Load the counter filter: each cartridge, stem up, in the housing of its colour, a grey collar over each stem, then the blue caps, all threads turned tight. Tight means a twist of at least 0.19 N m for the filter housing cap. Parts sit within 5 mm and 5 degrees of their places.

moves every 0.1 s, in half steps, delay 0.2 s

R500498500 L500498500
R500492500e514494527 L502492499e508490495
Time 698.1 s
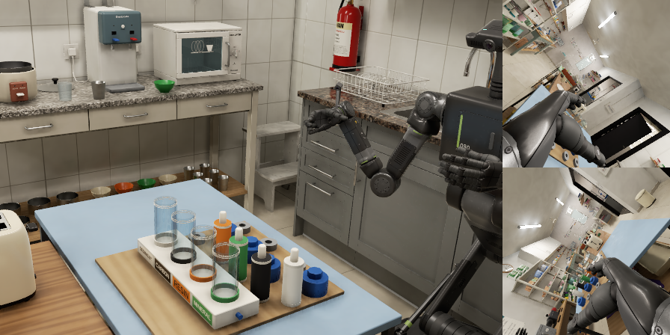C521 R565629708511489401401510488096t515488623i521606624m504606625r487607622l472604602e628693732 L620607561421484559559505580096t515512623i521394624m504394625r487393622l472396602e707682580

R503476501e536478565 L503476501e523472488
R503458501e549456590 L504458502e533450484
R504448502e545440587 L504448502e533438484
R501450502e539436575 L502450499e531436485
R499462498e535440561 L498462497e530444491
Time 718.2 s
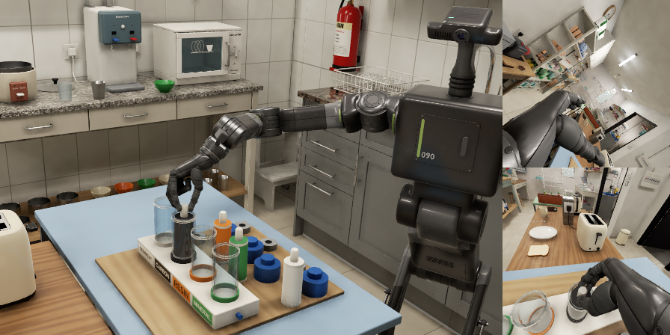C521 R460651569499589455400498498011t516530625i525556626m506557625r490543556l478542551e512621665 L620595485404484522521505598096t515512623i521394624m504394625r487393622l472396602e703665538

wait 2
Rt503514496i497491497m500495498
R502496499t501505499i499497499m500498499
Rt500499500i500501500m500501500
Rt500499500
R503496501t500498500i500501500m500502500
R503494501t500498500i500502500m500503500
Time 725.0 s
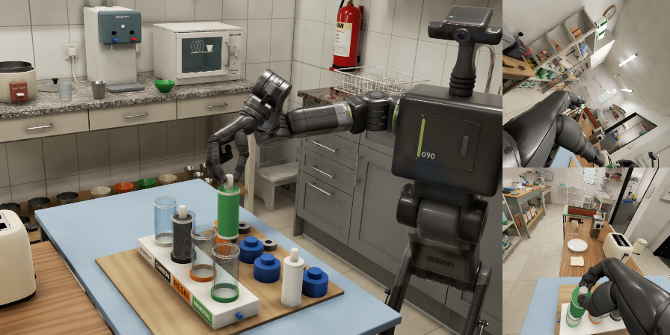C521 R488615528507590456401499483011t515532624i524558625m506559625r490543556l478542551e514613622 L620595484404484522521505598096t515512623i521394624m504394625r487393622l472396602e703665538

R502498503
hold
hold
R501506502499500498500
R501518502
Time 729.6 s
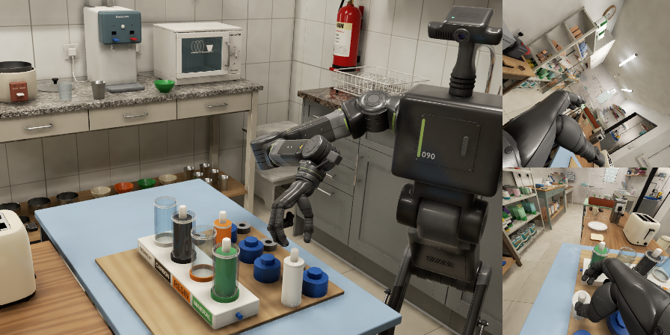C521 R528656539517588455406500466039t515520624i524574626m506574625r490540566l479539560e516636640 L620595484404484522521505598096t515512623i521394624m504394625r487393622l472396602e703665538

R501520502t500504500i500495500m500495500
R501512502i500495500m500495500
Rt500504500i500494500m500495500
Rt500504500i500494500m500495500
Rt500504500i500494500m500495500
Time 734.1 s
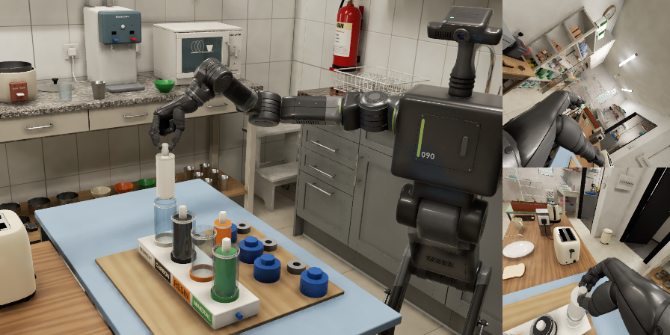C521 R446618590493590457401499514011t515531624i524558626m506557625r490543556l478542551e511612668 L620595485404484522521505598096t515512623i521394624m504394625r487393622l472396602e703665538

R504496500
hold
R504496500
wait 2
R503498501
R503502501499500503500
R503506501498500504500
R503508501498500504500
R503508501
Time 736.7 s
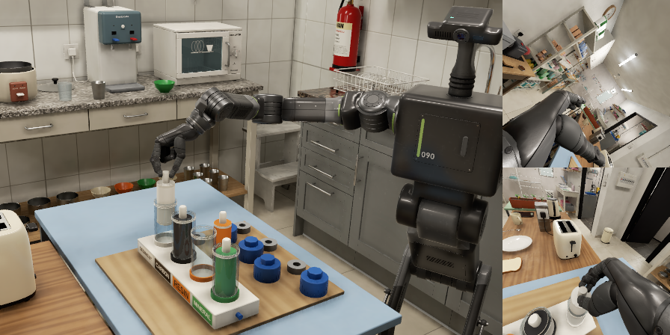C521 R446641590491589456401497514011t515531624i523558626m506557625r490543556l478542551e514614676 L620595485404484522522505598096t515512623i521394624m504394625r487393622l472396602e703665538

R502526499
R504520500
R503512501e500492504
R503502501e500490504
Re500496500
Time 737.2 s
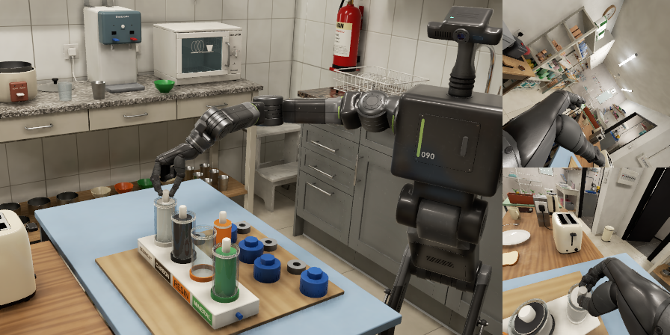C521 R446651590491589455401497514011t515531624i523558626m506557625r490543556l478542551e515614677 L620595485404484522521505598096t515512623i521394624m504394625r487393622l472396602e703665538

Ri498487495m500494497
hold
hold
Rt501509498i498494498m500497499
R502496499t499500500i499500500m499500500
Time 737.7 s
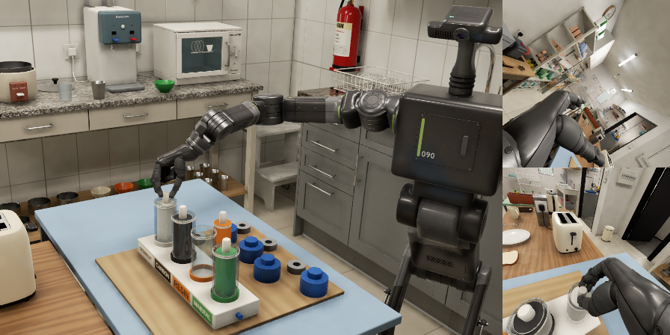C521 R446651590491589455401497514011t515531624i524557626m506557625r490543556l478542551e515614677 L620595485404484522521505598096t515512623i521394624m504394625r487393622l472396602e703665538

Rt500499500i499501500m500501500
Rt500499500i500502500m500502500
Rt500498500i500502500m500503500
R502494499t500498500i500503500m500503500
R504480500t500492500i500511499m500510500r500498503l500500502
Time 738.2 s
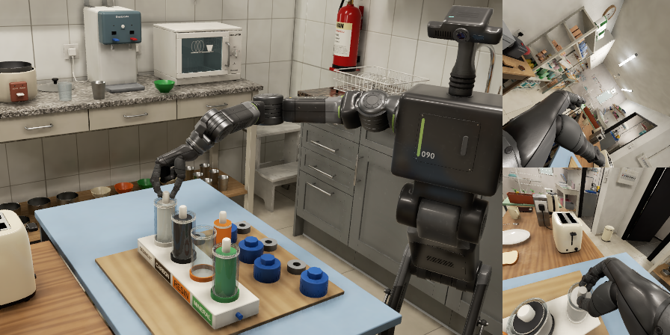C521 R446651590491589456401497514016t514529625i524560626m506559625r490543556l478542551e515614677 L620595485404484522522505598096t515512623i521394624m504394625r487393622l472396602e703665538

R509464499t501488500i500515499m500514500r500497504l500499503
R527448498t501490500m500513500r500498507l501497504
R551446494t500496500l501498505
R581468490499502498500i500502500r500500504l500500503
R600502487498502497500r500500502l500500503
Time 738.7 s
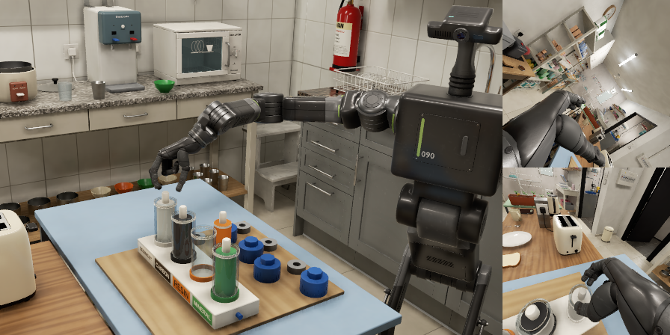C521 R451642590491589455401497514042t515517625i524575625m506575625r490540563l479539555e515612678 L620595485404484522522505598096t515512623i521394624m504394625r487393622l472396602e703665538

R606528488498502497500r500500502
R606536488498502497500r500500502l501499502
R603536488
R591534491498502497500
R564536493
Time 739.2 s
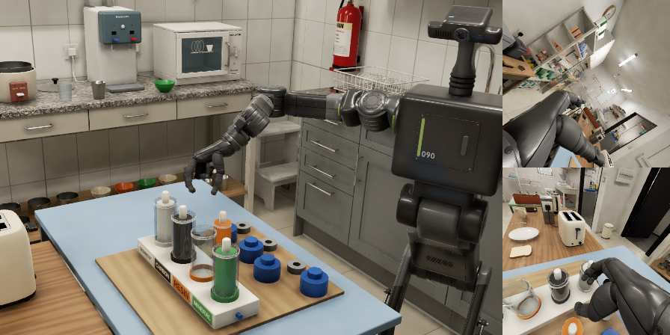C521 R476647587492588454401499516042t515518625i524576626m506575625r490540566l479539559e517609683 L620595485404484522522505598096t515512623i521394624m504394625r487393622l472396602e703665538

R535534495
R512522497
hold
R502500499
hold
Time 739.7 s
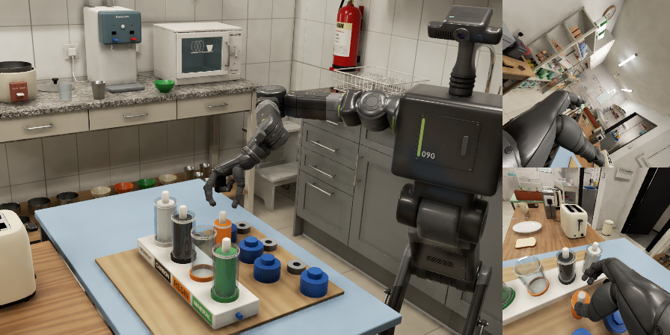C521 R484654586492588453401500516042t515518625i524576626m506575625r490540566l479539559e517610683 L620595485404484522522505598096t515512623i521394624m504394625r487393622l472396602e703665538

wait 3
R500498500
hold
R500498500
hold
hold
R500514500t500506500i500495500m500495500
R500528500
R502534499t500506500i500495500m500495500
R502526499t500505500i500494500m500495500
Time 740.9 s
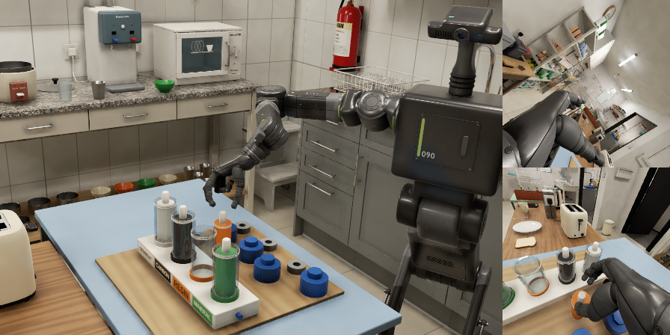C521 R484656586493588453401500516038t515521625i524573626m506573625r490540566l479539559e517610683 L620595485404484522521505598096t515512623i521394624m504394625r487393622l472396602e703665538

R502518499t500505500i500494500m500495500
R500512500t500505500i500494500m500495500
Rt500505500i500494500m500495500
Rt500505500i500494500m500495500
Rt500506500i500494500m500495500
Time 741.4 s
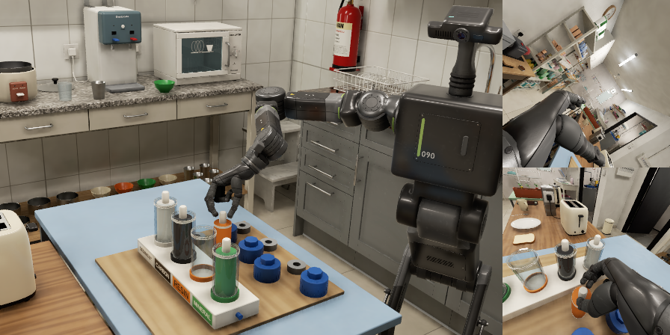C521 R484662586492588453401500516022t515529625i524565626m506565625r490540566l479539559e517611683 L620595485404484522521505598096t515512623i521394624m504394625r487393622l472396602e703665538

Rt500506500i500494500m500495500
R502498499t500501500i500499500m500495500
Rt500504499i499497499m500499500
Rt501511497i499494498m500497498r500500499
Rt502518494i499491497m500495497r500500497l500501498
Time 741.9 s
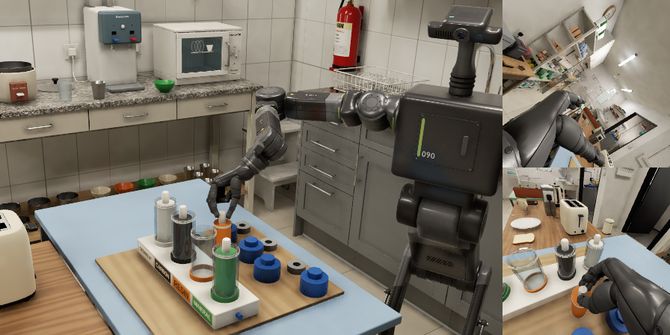C521 R484662586492588453401500516014t515531626i524560626m506559626r490540566l479539559e517611683 L620595485404484522521505598096t515512623i521394624m504394625r487393622l472396602e703665538

Rt502516495i499492497l501500497
R502496499r500500497
R502484499i498492497m500494497r500500497l501501497
R502466499l501500498
R500440500t502516495i498491497m499493497r500500497l500500498
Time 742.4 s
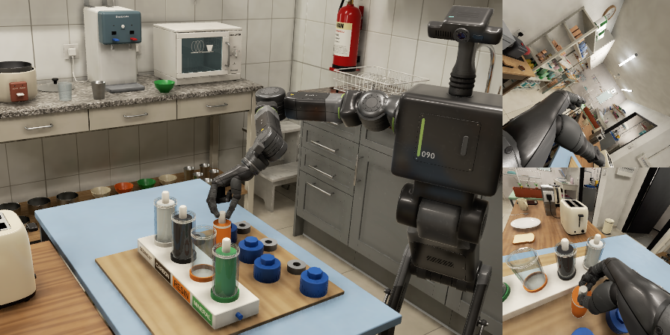C521 R484662586493588454401500516011t515533625i525559626m506560625r490540563l479539556e517612683 L620595485404484522521505598096t515512623i521394624m504394625r487393622l472396602e703665538

R502420499r500500497l500500498
R500400496500498500500t502518494i498490497m499492497l500500498
R498390489500494500500t503519493m500492496r500501497l500501498
R494390475501490502500
R490394457501484502500l500501499
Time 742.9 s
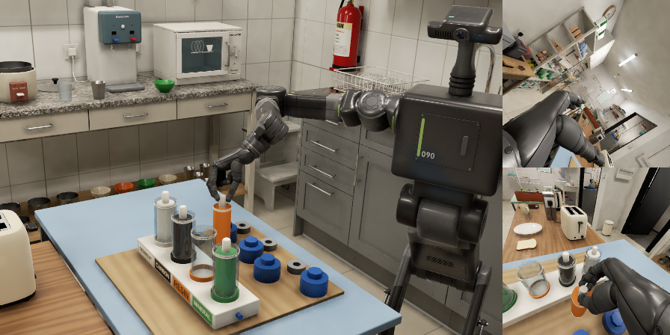C521 R484644585493588453401500516011t514533625i525559626m506560625r490540559l479539553e516609682 L620595485404484522521505598096t515512623i521394624m504394625r487393622l472396602e703665538

R484408440503476501500e475524426
R480416426503470501500t503518494i497489496m499491496r500501499l500501499
R478426415502466503500
R476432409502464503500
R475436407502464503500r499501499l500501500
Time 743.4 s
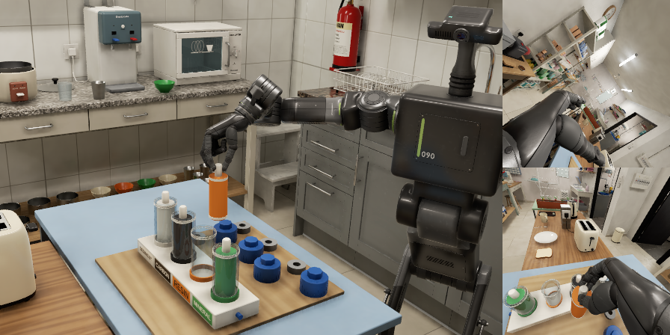C521 R480621572501589454400500497011t514534624i524560626m506560625r490541557l478541551e511615663 L620595485404484522521505598096t515512623i521394624m504394625r487393622l472396602e703665538

R476444412501464502500
R480480426501470502500
R486518443499476503500
R492538468499486503500
R498536489
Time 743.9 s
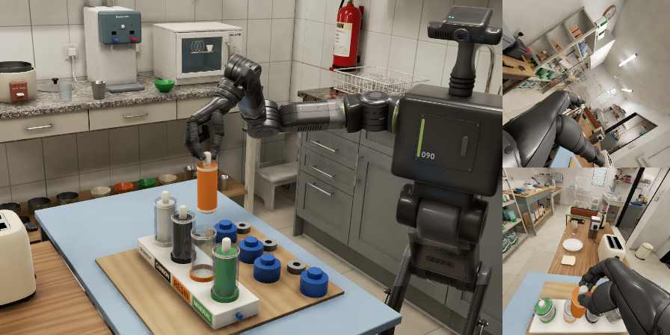C521 R475611551513590459405499468011t514534624i524560626m505560625r490542556l478542551e510614641 L620595484404484522521505598096t515512623i521394624m504394625r487393622l472396602e703665538

R501520502
R502506503
hold
hold
hold
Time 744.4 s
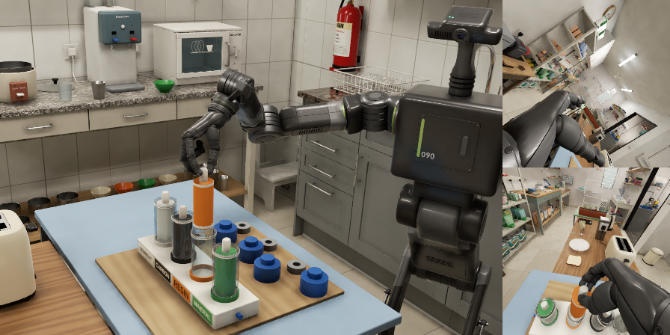C521 R474617548514590459407498464011t514534624i524560626m505560625r490542556l478542551e510616642 L620595485404484522522505598096t515512623i521394624m504394625r487393622l472396602e703665538

hold
hold
R503496505
hold
hold
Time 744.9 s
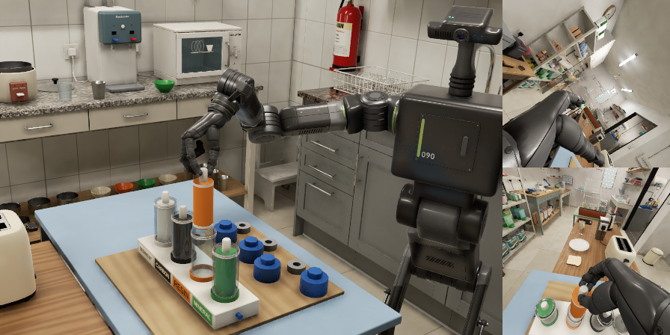C521 R474618548514590459407498464011t514534624i524560626m505560625r490542556l478542551e510616642 L620595484404484522521505598096t515512623i521394624m504394625r487393622l472396602e703665538

hold
hold
R503500501
R503504501499500498500
R503506501498500497500
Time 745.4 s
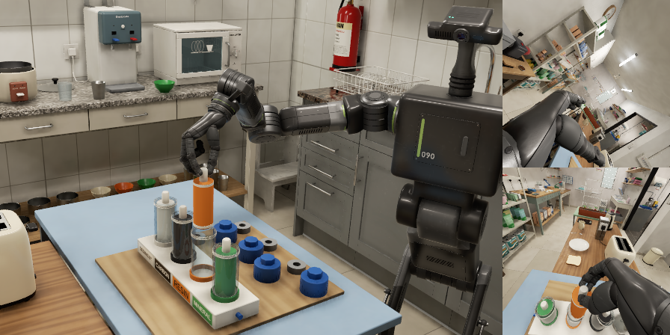C521 R474618548514590459407498464011t514534624i524560626m505560625r490542556l478542551e510616642 L620595484404484522521505598096t515512623i521394624m504394625r487393622l472396602e703665538

R501506502
R501508502499500498500
R503508501
R503508501
R503506501
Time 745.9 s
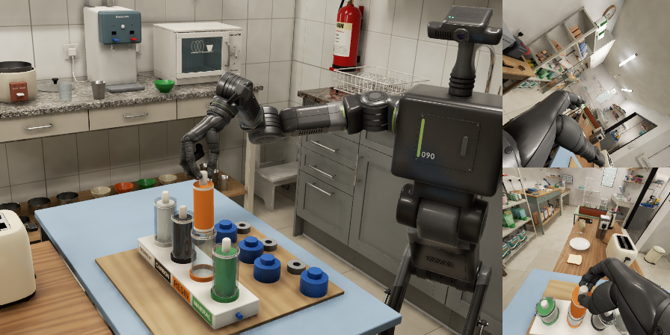C521 R474620548516589458407500464011t514534624i524560626m505560625r490542556l478542551e510618643 L620595484404484522522505598096t515512623i521394624m504394625r487393622l472396602e703665538

hold
hold
hold
R503516501e499500510
R503538501
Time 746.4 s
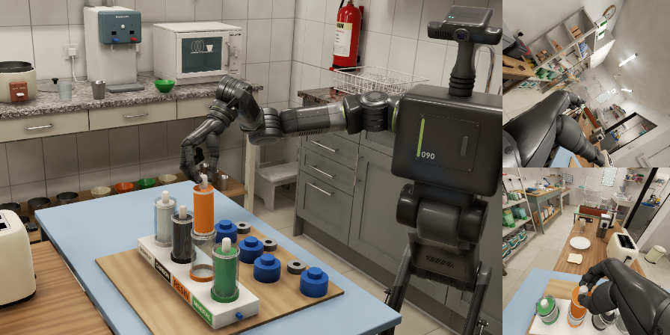C521 R474622548516589458407500464011t514534624i524560626m505560625r490542556l478542551e510618643 L620595484404484522521505598096t515512623i521394624m504394625r487393622l472396602e703665538

R502566503
R502580503
R503588501
R503582501
R501560502
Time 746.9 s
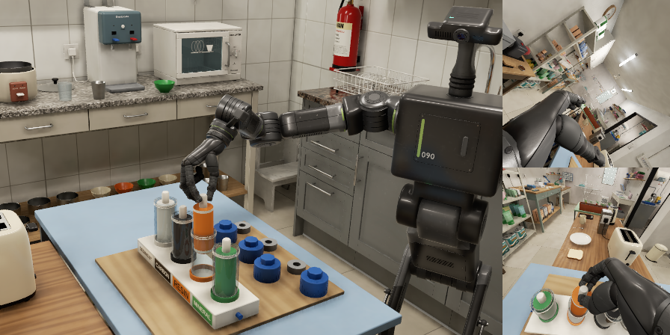C521 R474639548516589458407500464011t514534624i524560626m505560625r490542556l478542551e511624649 L620595484404484522522505598096t515512623i521394624m504394625r487393622l472396602e703665538

R502540503
R504526502
R504520502
R503510501
Ri498488495r500501500
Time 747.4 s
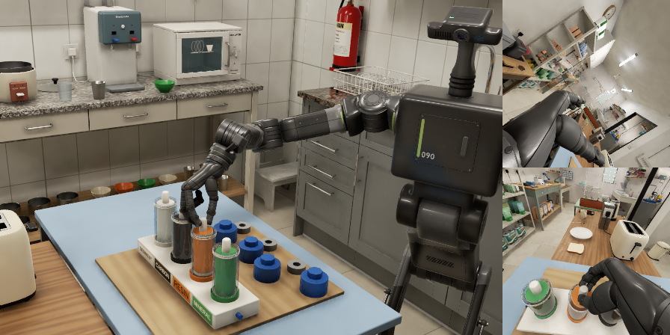C521 R474650548516589458407500464011t514534624i524559626m505560625r490542556l478542551e512628651 L620595484404484522521505598096t515512623i521394624m504394625r487393622l472396602e703665538

hold
hold
Rt502509497i498494498m500496498
R503494501t500501500i499500500m500500501r500499500
Rt500499500i500501500m500501500
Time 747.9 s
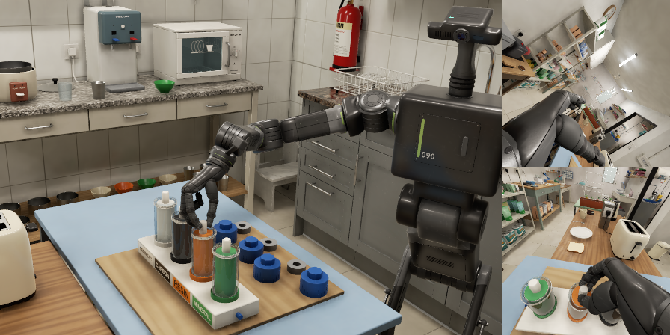C521 R474651548516589458407500464011t515533625i524559625m505559625r490543556l478542551e512628651 L620595484404484522521505598096t515512623i521394624m504394625r487393622l472396602e703665538

Rt500499500i500502500m500502500
Rt500499500i500502500m500503500
R501494502t500498500i500503500m500503500
R501488502t500493500i500508500m500508500r500499502l501498502
R501476502t501488500i500513500m500513500r500498506l500499503
R503460501m501511500l501498506
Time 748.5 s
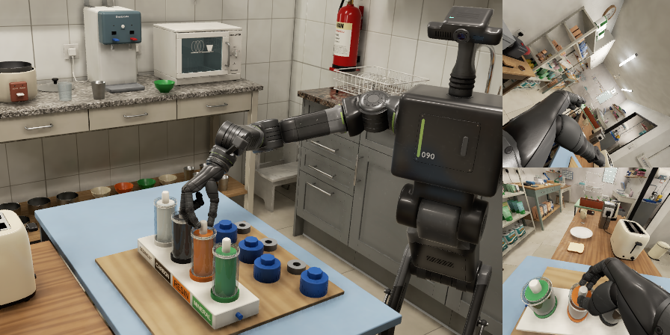C521 R474650548516589458407500464018t514530625i524563626m505563625r490542556l478542551e512628651 L620595484404484522521505598096t515512623i521394624m504394625r487393622l472396602e703665538

R503450501l500499504
R503454501r500500502
R503464501r500500502l500500502
R503480501r500500502
R501490502r500500502
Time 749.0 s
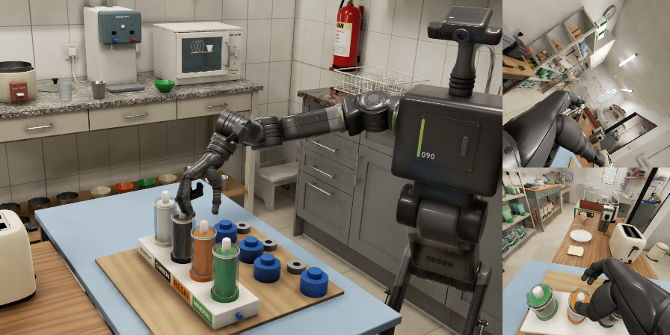C521 R474641548516589458407500464042t515519625i524575626m506575625r490540563l478540557e511625649 L620595484404484522521505598096t515512623i521394624m504394625r487393622l472396602e703665538

Rr500500502l501500501
hold
Rl500500501
Rt500499500i500501500m500499500
Rt500493501i498509501m499490495
Rt500482501i496520501m499477480
Rt500474499i493525499m499471461
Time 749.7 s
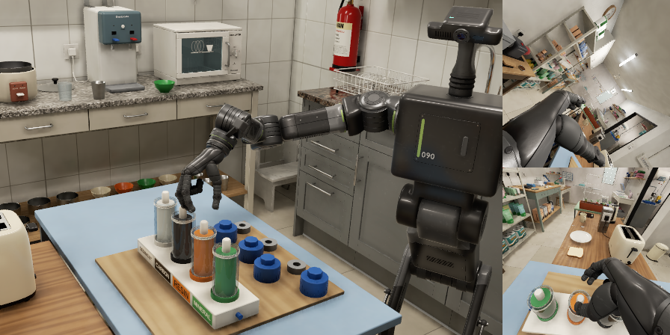C521 R474640548516589458407500464042t515518625i524576626m506575625r490540566l478540559e511624649 L620595484404484522521505598096t515512623i521394624m504394625r487393622l472396602e703665538

Rt500477497i494521497m500479456l501499500
Rt500486497i497511497m500492472
Ri497504498m501498490
Ri498502499m501500496
hold
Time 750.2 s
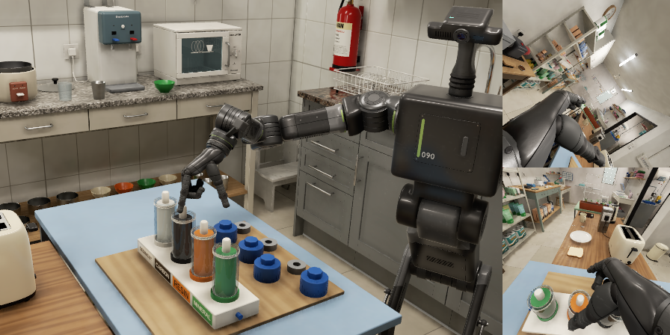C521 R474640548516589458407500464069t515489623i517604625m505544578r490540566l479539559e511624649 L620595484404484522521505598096t515512623i521394624m504394625r487393622l472396602e703665538

hold
hold
hold
R507478503t500507501i500497501
R516464507501496502500t500513501i500491501
R542480519504486502500t500515501i500488501e498486527
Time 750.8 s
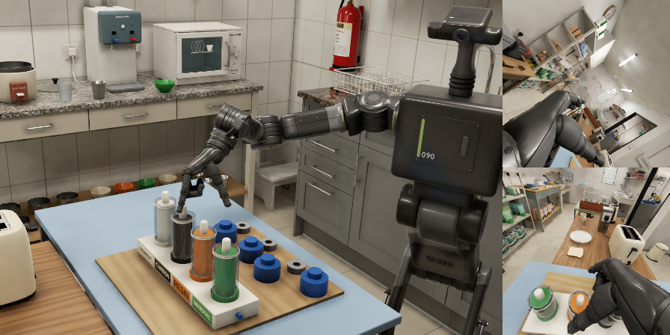C521 R474640548516589458407500464071t515488623i515604624m506544575r490540566l479539559e511624649 L620595484404484522521505598096t515512623i521394624m504394625r487393622l472396602e703665538

R571514531506476506500t500511500i500490500
R590544543509470506500
R595556543509468506500t500504500i500504499
R595564543508468505500t500508500i500496500m500500498r500500499l500500499
R595564540508468505500t499500500i500497500m500500499r500500501l500500501
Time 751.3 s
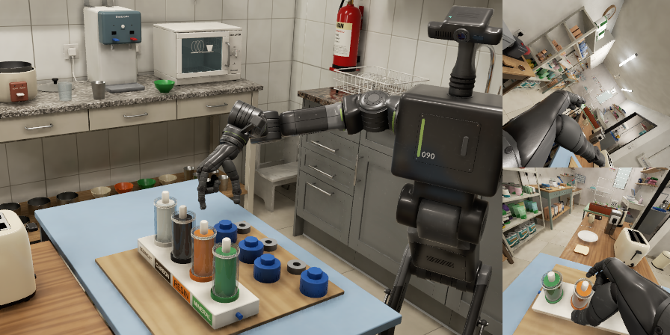C521 R488641555518592465414498450047t515505624i515590626m506544575r490540566l479539559e512623661 L620595485404484522522505598096t515512623i521394624m504394625r487393622l472396602e703665538

R595562543508466505500t500498500
R596562541509466506500m500500501r500500501l500500501
R594562541509468506500
R595564540509468506500
R593566539508468505500
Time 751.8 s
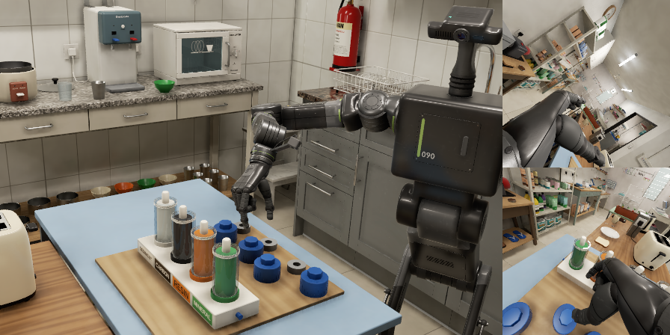C521 R511658566522595477431498428045t515506624i515588626m506544574r490540567l479539560e515619675 L620595485404484522522505598096t515512623i521394624m504394625r487393622l472396602e703665538

R587568538508470505500
R571578531505476504500
R550584521504484502500
R528576511503490501500
R512558504
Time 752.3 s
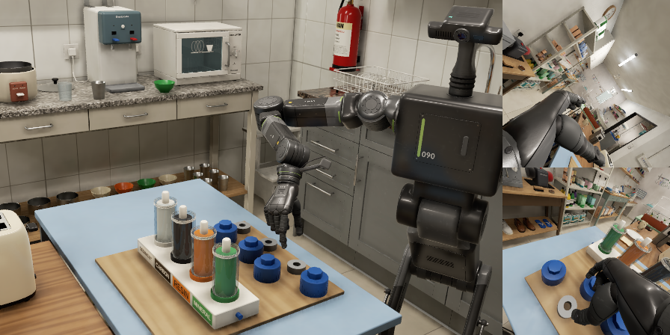C521 R532676575521597487450499413045t515505624i515588626m506544574r490540567l479539560e517620680 L620595485404484522522505598096t515512623i521394624m504394625r487393622l472396602e703665538

R501530502
R500510500
hold
hold
hold
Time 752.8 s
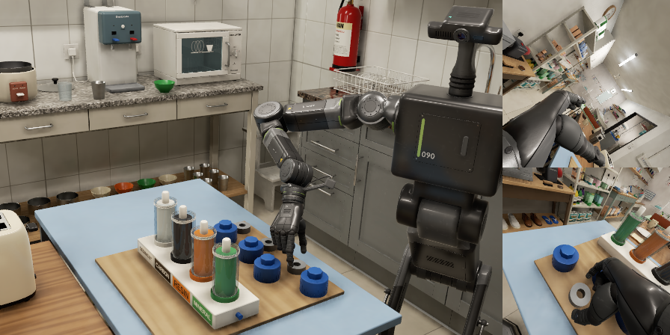C521 R534686576522597489453500412045t515505624i515588626m506544574r490540567l479539560e517623679 L620595485404484522521505598096t515512623i521394624m504394625r487393622l472396602e703665538

hold
R499498498
R498498497
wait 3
R500512500t500505500i500496500
R502526499
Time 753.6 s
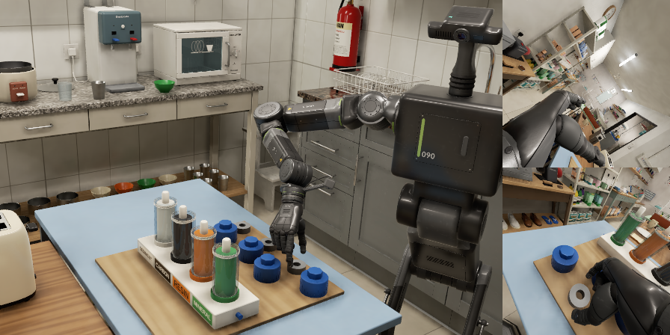C521 R534686576522597489453500412045t515505624i515588626m506544574r490540567l479539560e517624679 L620595485404484522521505598096t515512623i521394624m504394625r487393622l472396602e703665538

R502528499t500505500
R499518498t500504500i500496500
R499508498t500504500i500496500
Ri500496500
Rt500503500i500495500
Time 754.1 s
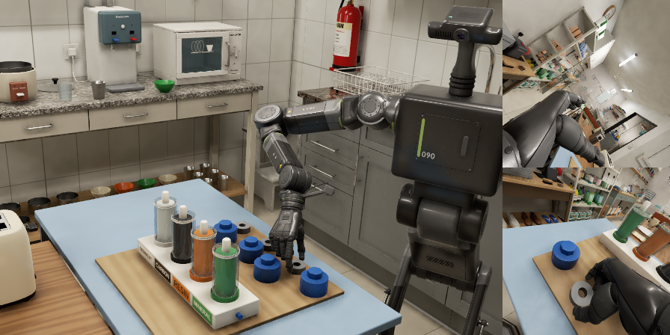C521 R533691576522597489453500412036t515512624i515582626m506544574r490540567l479539560e517626678 L620595485404484522521505598096t515512623i521394624m504394625r487393622l472396602e703665538

Rt500503500i500495500
Rt500504500i500495500
Rt500504500i500494500
Rt500504500i500494499r500500499
Rt501514498i501485497m500500497r500500497l501501498
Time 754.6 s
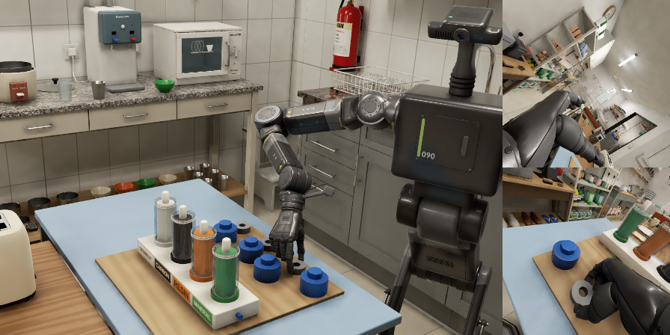C521 R533691576522597489453500412030t515515624i515576626m506544574r490540567l479539560e517626678 L620595485404484522521505598096t515512623i521394624m504394625r487393622l472396602e703665538

Rt502524495i503477494l501500497
R500496500t502527494i503476494m500500497r500500497l501500497
R501482502t502528493i503474493m500500497r500500497l501500497
R500460500m500500497r500500497
R501430497t502527494m500500497r500500497l500500498
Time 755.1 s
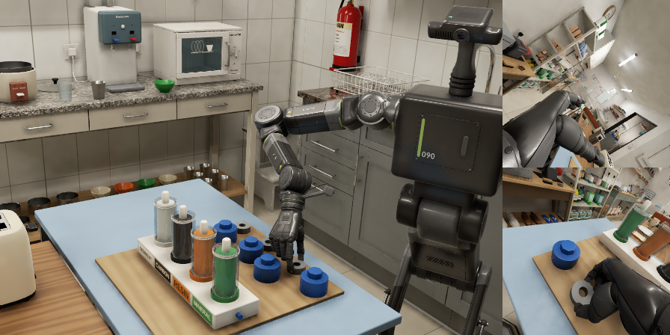C521 R533690576522597489453500412027t515517624i515574625m506544571r490540563l479539557e517626678 L620595485404484522521505598096t515512623i521394624m504394625r487393622l472396602e703665538

R495406492498502501500m500500497r500500497l500500498
R484396482500504500500e490470492
R471398469500508500500m500500497r500501497l500501498e488484477
R456408452500510500500
R446422439500514500500t501527494m500500497l500501498
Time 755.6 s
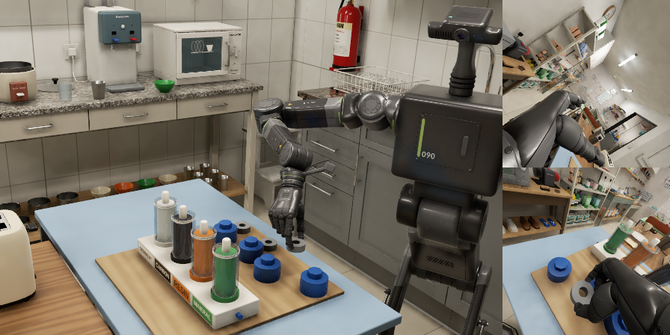C521 R530669572521597488450500413027t515517624i514574625m506544566r490540559l479540553e515619677 L620595485404484522521505598096t515512623i521394624m504394625r487393622l472396602e703665538

R436434431500516500500
R431444427500516500500m500501498r500501499l500501499
R429448424500516500500
R429448424500518500500
R429448424501518502500r499501499l500501499
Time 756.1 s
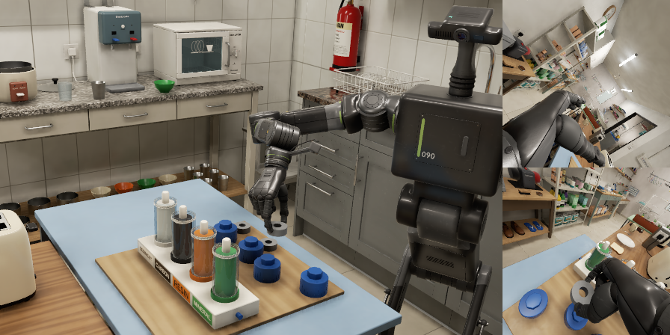C521 R514653556520597486440500420028t515517624i514574625m506545563r490541557l478541551e512626659 L620595485404484522521505598096t515512623i521394624m504394625r487393622l472396602e703665538

R430448426499518503500
R431448427499518503500
R431448427498518501500
R432460429498518501500
R437476433499516503500
